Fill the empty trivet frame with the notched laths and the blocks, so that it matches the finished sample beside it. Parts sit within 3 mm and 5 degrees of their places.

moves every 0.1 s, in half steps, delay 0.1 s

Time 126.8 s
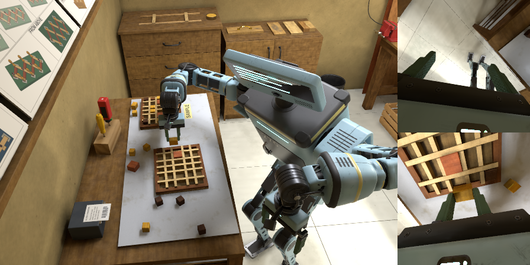C539 R467742536499600501401499487038e482698610 L552705384500600501443500582110e629649394

R509514493
R502506498
hold
hold
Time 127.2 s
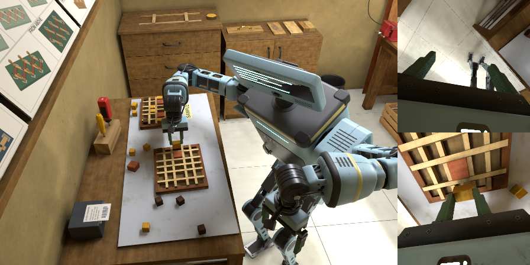C539 R469745534499600500401499487038e481699609 L552704384500600501443500582110e629649394

R500508500500498500500
R500518500
R500524500
R500522500
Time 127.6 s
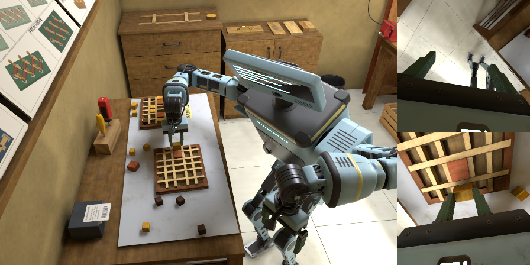C539 R469747534499600500401499486038e481700609 L552704384500600501443500582110e629649394

R502522500
R500528500
R500518500
R500512500
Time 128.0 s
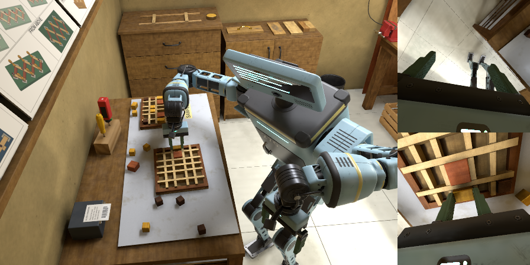C539 R469752534499600500401499486038e482701610 L552705384500600501443500582110e629649394

hold
hold
hold
R500500500
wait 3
R500500500500500500510
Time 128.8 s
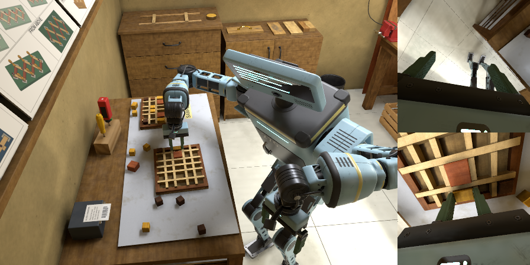C539 R469753534499600500401499486038e482702610 L552705384500600501443500582110e629649394

R500500500500500500508
hold
R500490500
R498476502
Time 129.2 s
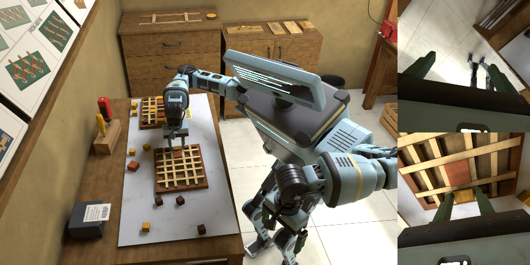C539 R469753534499600500401499486046e482702610 L552704384500600501443500582110e629649394

R483464520
R465458545502500500497
R450468565500502500500
R442484576
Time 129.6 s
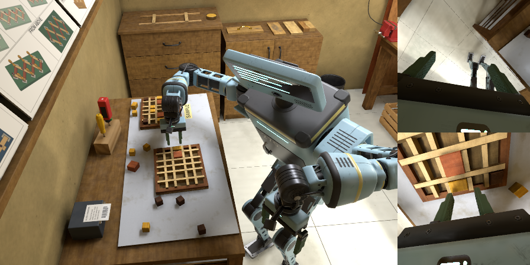C539 R465746539499600500401499486043e484700613 L552705384500600501443500582110e629649394

R437496582
R435500581502502500497
R436500579
R438500580
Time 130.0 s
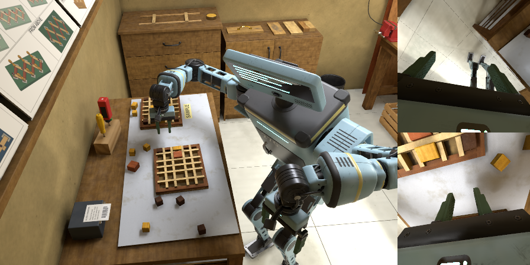C539 R452744556499600500401499487040e491699621 L552704384500600501443500582110e629649394

R437500582
R437500582500502500497
R435500581
R435502581
